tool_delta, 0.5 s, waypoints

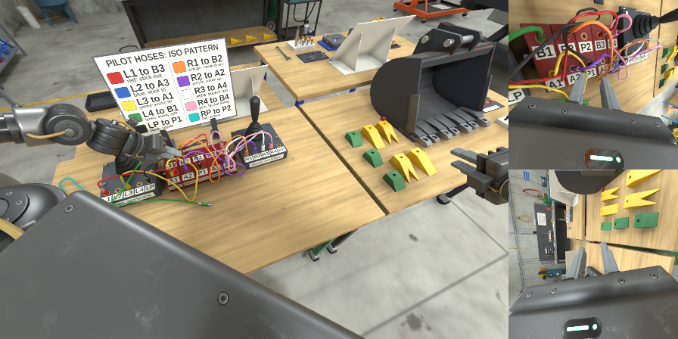R 521 388 327, 4 44 90, 42 81 -41, 27. L -279 521 456, 46 79 40, 88 -48 -8, 27. Base. Head 25 53. Camera 693, 0 80 60, 100 0 0

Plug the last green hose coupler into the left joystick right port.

R500500500500500499500 L441571514491464411500 E500500
